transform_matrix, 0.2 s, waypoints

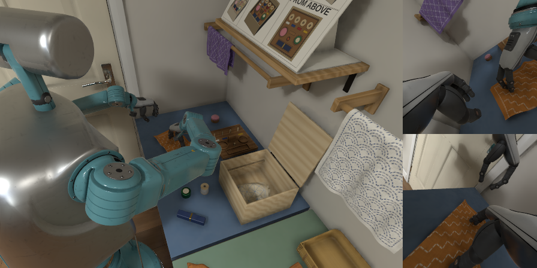R 529 83 15, 0 1 -100, 19 98 1, 96, tips 16 -11 123, 21 103 125, 4 106 125. L 508 231 104, 18 0 -98, -98 1 -18, 29, tips 15 -25 124, 21 -69 125, 4 -69 125. Base. Camera -22 -539 807, 57 49 -67, 66 -75 2
right matrix: -0.982 0.189 -0.001 0.529 0.189 0.982 0.013 0.083 0.004 0.013 -1.000 0.015; gripper: 0.096; thumb: 0.016 -0.011 0.123; index: 0.021 0.103 0.125; middle: 0.004 0.106 0.125
left matrix: -0.005 -0.984 0.177 0.508 -1.000 0.005 0.001 0.231 -0.002 -0.177 -0.984 0.104; gripper: 0.029; thumb: 0.015 -0.025 0.124; index: 0.021 -0.069 0.125; middle: 0.004 -0.069 0.125
base: 0.000 0.000 0.000

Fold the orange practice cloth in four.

right matrix: -0.980 0.198 0.002 0.529 0.198 0.980 0.007 0.083 -0.001 0.007 -1.000 0.033; thumb: 0.016 -0.010 0.124; index: 0.021 0.104 0.125
left matrix: -0.007 -0.983 0.181 0.508 -1.000 0.007 0.001 0.231 -0.002 -0.181 -0.983 0.104; gripper: 0.028
base: 0.000 -0.001 0.001
